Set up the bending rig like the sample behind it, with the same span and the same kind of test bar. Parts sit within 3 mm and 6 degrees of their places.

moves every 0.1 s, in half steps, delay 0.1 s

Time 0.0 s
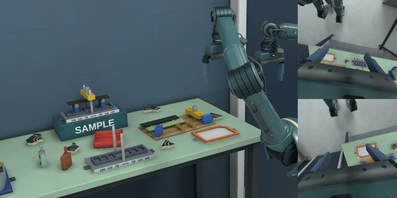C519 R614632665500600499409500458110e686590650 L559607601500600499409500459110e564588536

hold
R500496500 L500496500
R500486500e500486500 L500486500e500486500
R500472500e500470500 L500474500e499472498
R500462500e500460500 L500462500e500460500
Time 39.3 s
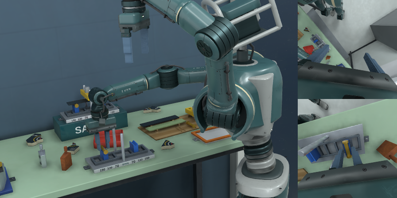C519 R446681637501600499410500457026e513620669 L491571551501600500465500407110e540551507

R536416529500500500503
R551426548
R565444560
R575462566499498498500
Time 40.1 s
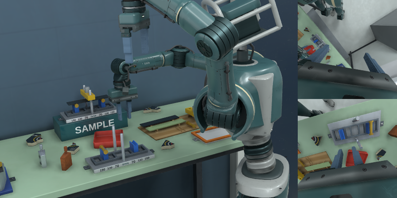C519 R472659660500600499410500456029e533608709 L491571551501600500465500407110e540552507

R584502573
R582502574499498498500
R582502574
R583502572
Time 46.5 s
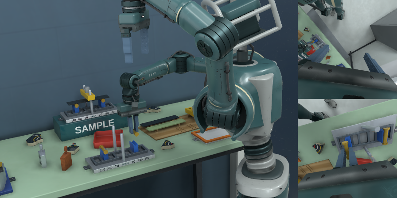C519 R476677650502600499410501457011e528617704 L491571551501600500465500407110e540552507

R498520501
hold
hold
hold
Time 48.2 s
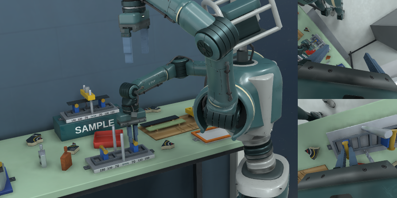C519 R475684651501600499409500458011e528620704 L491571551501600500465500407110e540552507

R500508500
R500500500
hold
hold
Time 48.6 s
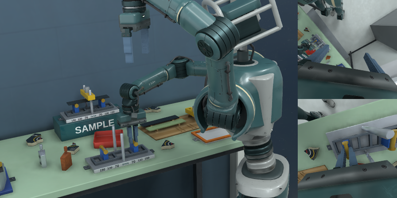C519 R475683651501600499409500458011e528620704 L491571551501600500465500407110e540552507

hold
hold
hold
R500500500500500500515
hold
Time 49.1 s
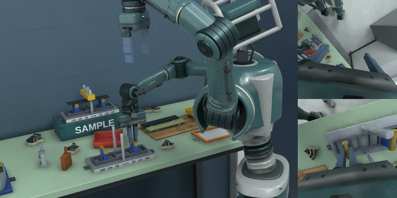C519 R475684651501600499409500458011e528620704 L491571551501600500465500407110e540552507

hold
hold
R501490502
R501470504
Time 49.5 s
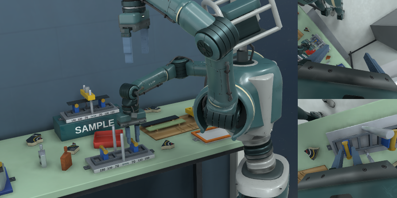C519 R475684651501600499409500458026e528620704 L491571551501600500465500407110e540552507

R503452510500504500500
R506448519500512500500
R509452531500520500523
R509460537500530500500
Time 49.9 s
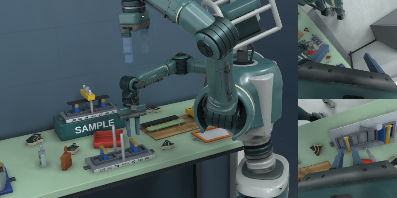C519 R476675653501600499408500461026e530616706 L491571551501600500465500407110e540552507

R512466547502536499500
R514474554500538500500
R517478564500538500500
R517482572500538500500
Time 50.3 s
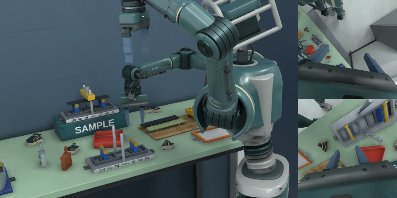C519 R479667663500600499401500486049e536612712 L491571551501600500465500407110e540552507

R518488576500538500500
R520494582502538499500
R520498584501536498500
R520500584499538498500
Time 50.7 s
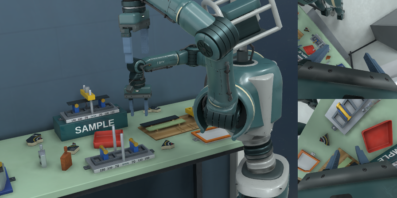C519 R483664682500600499402500518049e548611722 L491571551501600500465500407110e540552507

R520502582500538500500
R520502584502536499500
R521502586502536499500e546496522
R522506589500536500500e545496520
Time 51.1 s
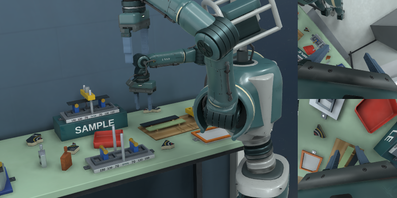C519 R488665700501600499411501545049e559612728 L491571551501600500465500407110e540552507

R521510588501538502500
R521514579500538500500
R517518566502538499500
R512522555502538499500
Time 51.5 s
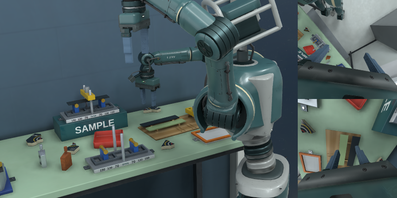C519 R492667718500600499427501569049e567613731 L491571551501600500465500407110e540552507

R509528545500538500500
R508534535501536502500
R507534525502528501500
R504532513502514499500
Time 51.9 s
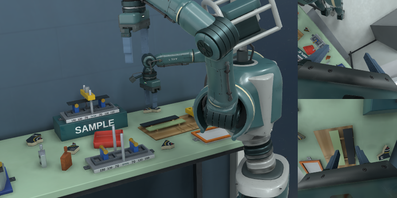C519 R494674727500600500449500586049e569615732 L491571551501600500465500407110e540552507

R499524504
R498512501
hold
R500500500
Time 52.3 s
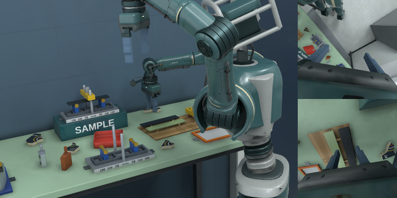C519 R494678729500600500452500588049e569616732 L491571551501600500465500407110e540552507

hold
hold
R502512499
R504526501
R507544502
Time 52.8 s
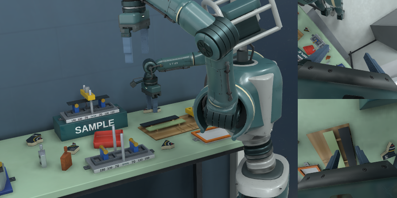C519 R495680728500600500452500588049e569617732 L491571551501600500465500407110e540552507

R505558503
R502560501
R500552500
R500536500
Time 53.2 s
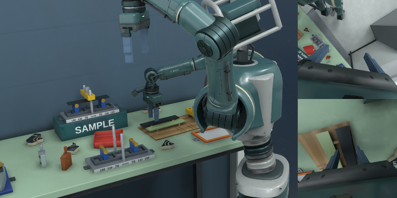C519 R496691729500600500452500588049e569621731 L491571551501600500465500407110e540552507

R500522500
R500510500
R500504500
hold
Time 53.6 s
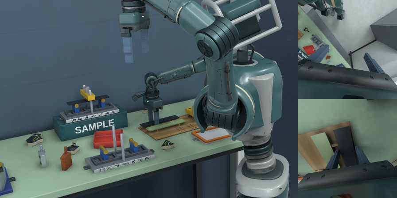C519 R496696729500600500452500588049e568623731 L491571551501600500465500407110e540552507

R500502500500500500460
R500500500500500500460
R500500500500500500460
R500500500500500500460
hold
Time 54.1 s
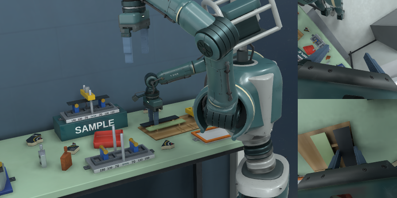C519 R496696729500600500452500588040e568623731 L491571551501600500465500407110e540552507

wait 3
R500478500
R502454499
R500424500e512468505
R500406500e507462504
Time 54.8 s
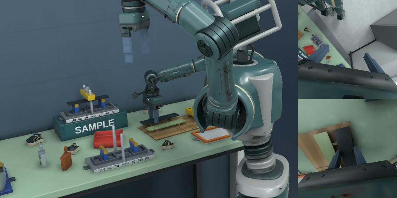C519 R496689729500600500452500588039e570619732 L491571551501600500465500407110e540552507

R499394496e504460501
R497396490
R486412467498502499500
R472432439
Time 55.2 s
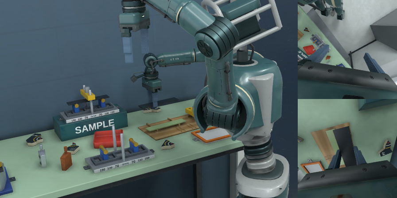C519 R495669728500600500452500588039e570613732 L491571551501600500465500407110e540552507

R460460420500502500500
R457486408
R453498403
R452500401
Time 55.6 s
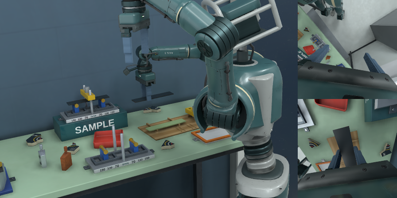C519 R488660712500600500453500588039e561610728 L491571551501600500465500407110e540552507

R453500403500502500500
R456500405
R456502405498502501500e437490454
R456502405
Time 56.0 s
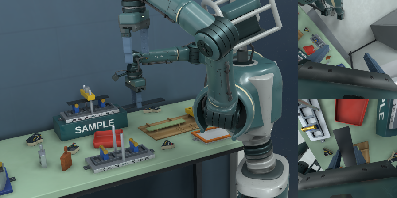C519 R476660688501600500454501589039e543609718 L491571551501600500465500407110e540552507

R453498403
R453498403500502500500
R455500403
R455500403
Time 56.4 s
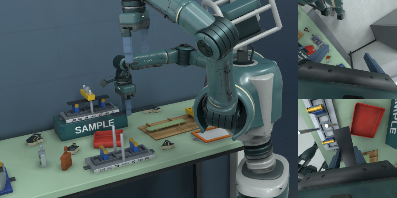C519 R467660670501600499455501589039e532608708 L491571551501600500464500407110e540552507

R455500403
R456504407500502500500
R462524419
R471550438499502502500
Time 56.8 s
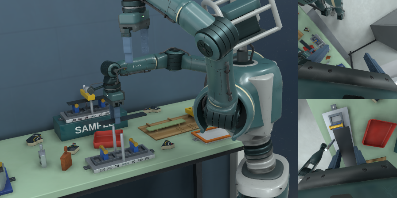C519 R456661646501600499456501590039e518609685 L491571551501600500465500407110e540552507

R484570465
R493576492
R499562502500500500500
R501540502
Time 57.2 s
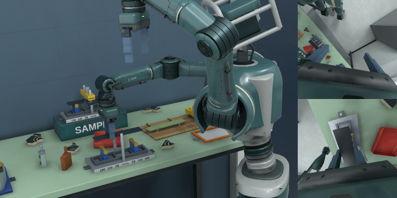C519 R453674640500600498457502590039e516615681 L491571551501600500464500407110e540552507

R500520500
R500506500
hold
hold
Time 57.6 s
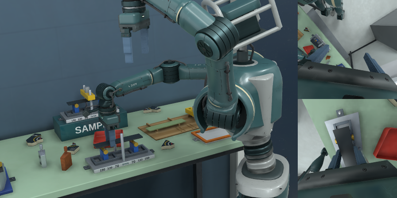C519 R453680640500600499457502590039e516618681 L491571551501600500465500407110e540552507

hold
R499500498
R501504498500502500500
R501508498500504500500
R500510500
R500510500
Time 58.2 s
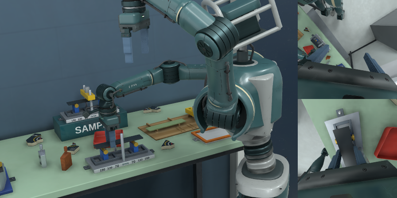C519 R453681640500600498458502591039e516619681 L491571551501600500465500407110e540552507

R500510500
R500510500
R500510500
R500508500
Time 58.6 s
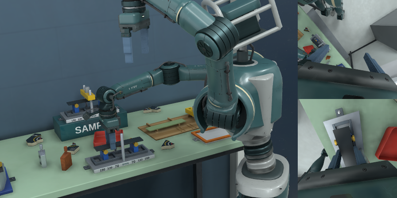C519 R453683639501600498458502591039e516620680 L491571551501600500465500407110e540552507

R500500500500500500500
hold
hold
hold
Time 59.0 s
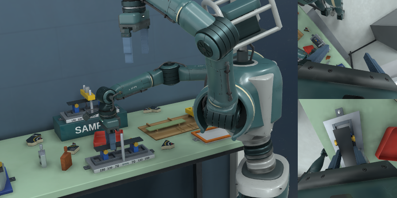C519 R453683639501600499458501591039e516620680 L491571551501600500465500407110e540552507

hold
hold
R500500500500500500510
R500500500500500500508
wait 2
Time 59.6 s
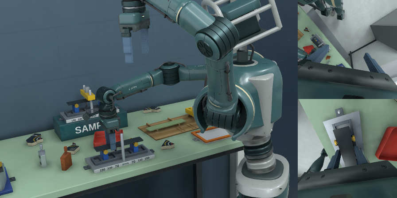C519 R453683639501600499458501591047e516620680 L491571551501600500465500407110e540552507

R500498500
R500482500
R500458500
R500430500498496501500
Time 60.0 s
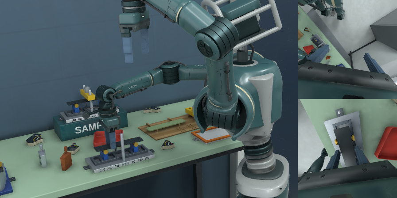C519 R453678639501600499458501591047e516617681 L491571551501600500465500407110e540552507

R502408501500490500503
R518412518500480500500
R536434537500470500500
R553464562500466500500
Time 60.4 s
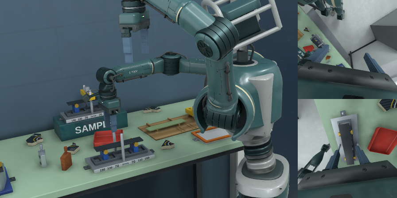C519 R457661643500600499446501584050e519609687 L491571550501600500465500407110e540552507

R566488577500466500500
R572500583499468498500
R574502583499468498500
R574502583499466498500
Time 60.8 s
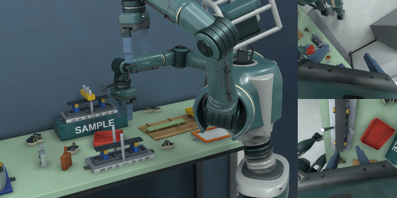C519 R472659661500600499427501568050e532608707 L491571551501600500465500407110e540552507

R574502583500466500500
R574502583500468500500
R572502583501468498500
R572502583501466498500
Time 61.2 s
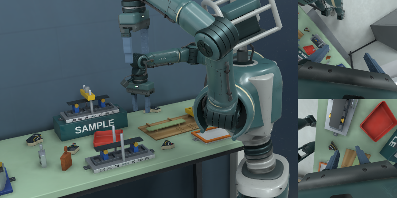C519 R489659679500600499412500547050e550610723 L491571551501600500465500407110e540552507

R574502583499466498500
R574502583499468498500
R572502583500468500500
R572500583502468499500e599504525
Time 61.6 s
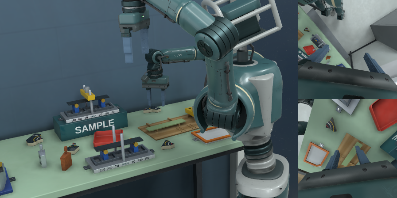C519 R505659697500600499403500524050e571612732 L491571551501600500465500407110e540552507

R574500583502468499500e596500516
R574500583499466498500
R572500581499466498500
R572500583500466500500
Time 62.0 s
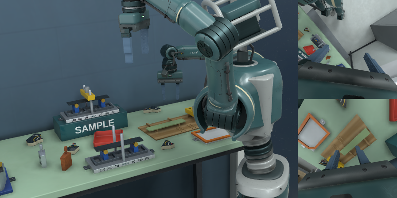C519 R521659715500600499400500499050e593613734 L491571551501600500465500407110e540552507

R574500583502466499500
R574500583502466499500
R572502581500468500500
R568516576500466500500
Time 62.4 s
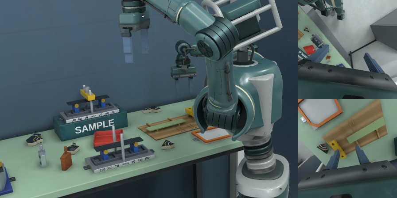C519 R535659731500600500403500477050e607615733 L491571551501600500465500407110e540552507

R559532566502462499500
R541554546502468499500
R522572527501478498500
R510568512501488498500
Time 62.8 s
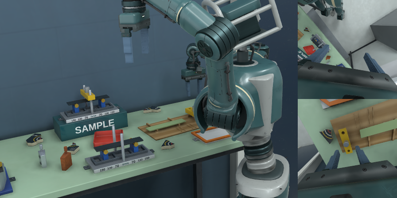C519 R546668743500600500411500454050e619616729 L491571551501600500465500407110e540552507

R503548503500494500500
R500524500
hold
R498502501
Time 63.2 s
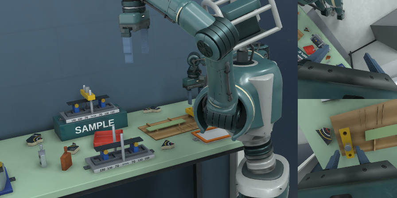C519 R547677744500600500413500450050e620616728 L491571551501600500465500407110e540552507

hold
hold
hold
R500516500500502500500
R498534501
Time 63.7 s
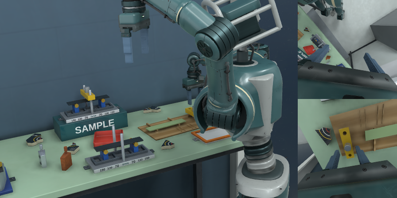C519 R547677744500600500413500451050e620616729 L491571551501600500464500407110e540552507

R496552501
R498560501
R501548502
R501530502
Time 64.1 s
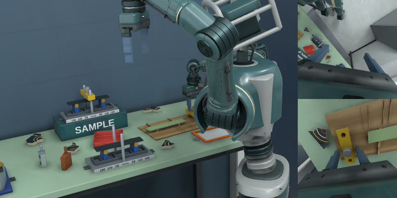C519 R546688744500600499413500451050e618616729 L491571551501600500465500407110e540552507

R500514500
R499506498
R500502500
hold
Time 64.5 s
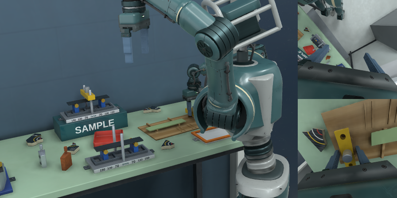C519 R546692744500600500413500451050e617617730 L491571551501600500465500407110e540552507

R500500500
R499500498502500499460
R500500500502500499460
R500500500500500500460
R500500500500500500462
